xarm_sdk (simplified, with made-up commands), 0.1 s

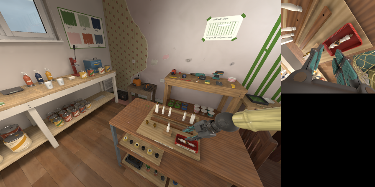R 613 -132 896, 22 48 -85, -86 -31 -41, 38. Camera 137 28 1407, 83 28 -47, 32 -95 0
arm.set_servo_cartesian([613.3, -132.0, 895.8, -154.4, 20.2, -60.5])
arm.set_gripper_position(285)

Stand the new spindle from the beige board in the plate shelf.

arm.set_servo_cartesian([614.5, -105.3, 906.9, -154.4, 4.5, -47.6])
